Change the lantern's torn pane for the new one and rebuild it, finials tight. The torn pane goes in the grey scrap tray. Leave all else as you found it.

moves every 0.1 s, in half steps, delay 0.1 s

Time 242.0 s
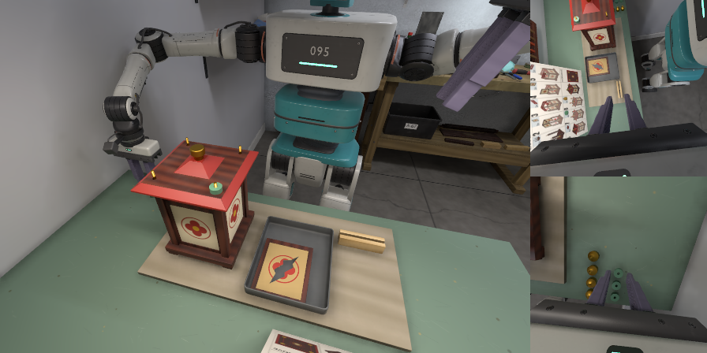C538 R405633402500600500403500525034e406541473 L570538351470595508525500597028e648509379

R500524500
R500510500
R500504500
hold
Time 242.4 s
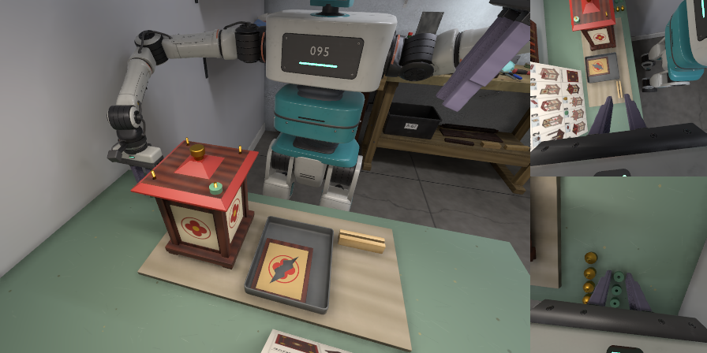C538 R405637402500600500403500525034e406542472 L570538351470595508525500597028e648509379

R500500500500500500483
hold
hold
hold
hold
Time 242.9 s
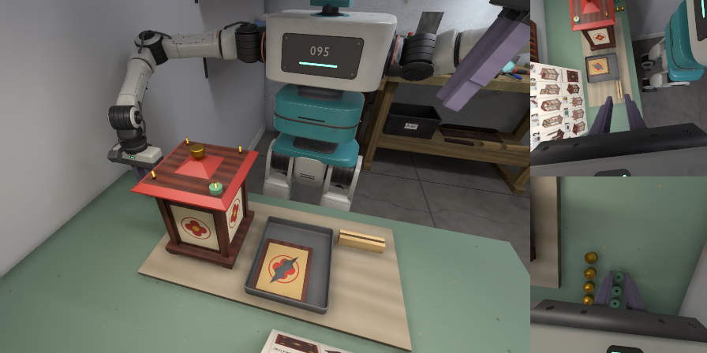C538 R405637402500600500403500525023e406542472 L570538351470595508525500597028e648509379

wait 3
R498488501
R500474500
R504456495
R508442486
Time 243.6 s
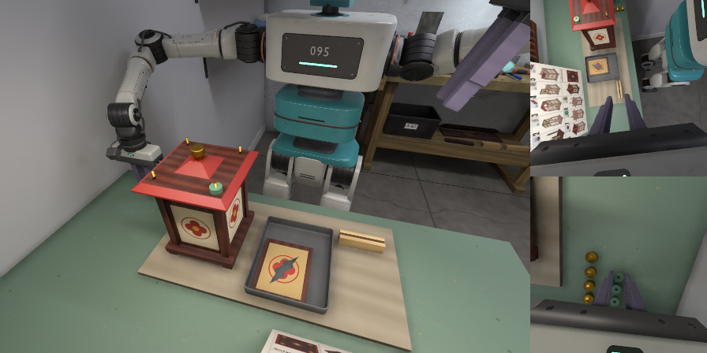C538 R405633402500600500403500525023e406541473 L570538351470595508525500597028e648509379

R518432472
R531424458e499478468 Le498500501
R538416447e502474452
R541408440e505468446
